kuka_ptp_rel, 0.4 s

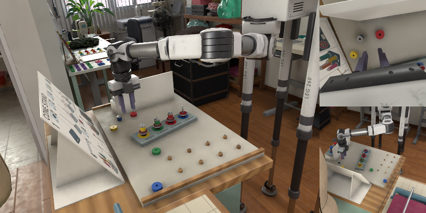R joints -27 104 96 95 76 83 22, 740 -191 76, -1 0 -100, -100 -3 1, 30. Torso joints 628. Base. Camera 1040 666 501, -41 -80 -44, -86 50 -10

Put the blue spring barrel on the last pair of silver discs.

PTP_REL {A1 6.90, A2 -2.38, A3 3.02, A4 -9.15, A5 0.74, A6 -1.04, A7 -7.59}
